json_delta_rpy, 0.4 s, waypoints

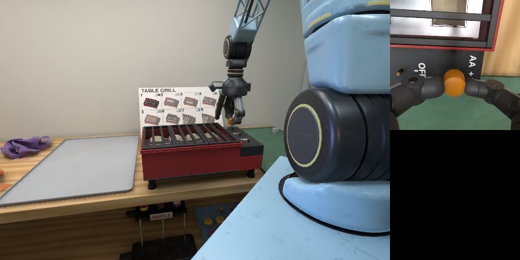R 429 -371 158, 2 -2 -100, 76 -65 2, 21, tips 0 -24 157, 30 99 175, 0 20 160, -30 99 175. Base. Camera 66 360 372, 57 -76 -30, -80 -60 0

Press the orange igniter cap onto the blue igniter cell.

{"arm": {"position": {"x": -1.7, "y": -1.3, "z": -13.0}, "rotation": {"roll": 0.5, "pitch": 0.2, "yaw": 0.0}, "grip": 0.04, "thumb": {"thumb_x": 0.0, "thumb_y": 22.4, "thumb_z": -12.8}, "index": {"index_x": 0.0, "index_y": 0.3, "index_z": -0.3}, "middle": {"middle_x": 0.0, "middle_y": -35.3, "middle_z": -24.4}, "ring": {"ring_x": 0.0, "ring_y": 0.4, "ring_z": -0.3}}}
